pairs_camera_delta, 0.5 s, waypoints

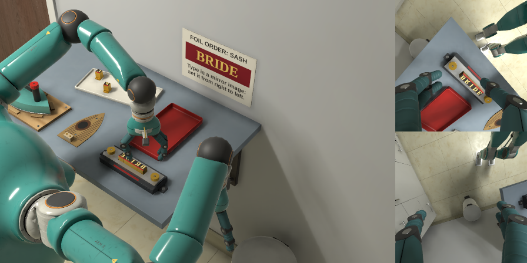R 28 217 1212, -3 73 68, -61 -56 57, 126, tips 0 -75 146, 12 74 147, -12 74 147. L -151 65 1492, -3 73 68, -99 5 -10, 70, tips 0 44 146, 12 -43 147, -12 -43 147. Base. Camera 1207, 3 -73 -68

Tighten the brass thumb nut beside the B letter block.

R: position x=+0 y=+0 z=+0 | L: position x=-33 y=-28 z=-25 rotation rx=+0.0 ry=-0.2 rz=+0.2 grip=+4 thumb thumb_x=+0 thumb_y=+2 thumb_z=+0 index index_x=+0 index_y=-3 index_z=+0 middle middle_x=+0 middle_y=-2 middle_z=+0 | base forward=+0 left=+0 turn_left=+0.0
